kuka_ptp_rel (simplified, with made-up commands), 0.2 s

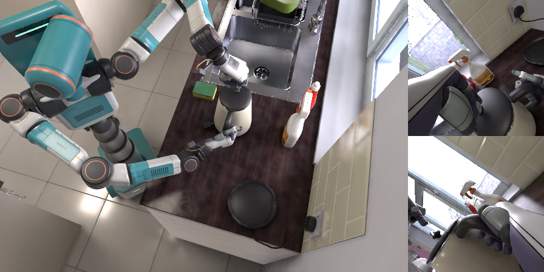R joints 79 -20 -101 57 -141 -27 -43, 369 455 150, -69 70 17, 71 70 0, 0, tips 57 99 78, 21 42 84, 5 39 80, -11 37 77, -28 39 72. L joints 58 117 -29 124 87 -85 62, 325 496 264, 0 0 -100, -71 -70 0, 0, tips 21 -45 80, 18 -50 119, 6 -36 86, -9 -32 78, -20 -32 71. Torso joints 377. Camera 814 138 1164, -38 18 -91, 48 88 -3

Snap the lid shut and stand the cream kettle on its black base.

R: SET_ring({ring_x 0.0, ring_y -0.3, ring_z -1.1})
L: PTP_REL {A1 3.59, A2 2.89, A3 -6.78, A4 1.32, A5 -0.71, A6 3.94, A7 -1.46}
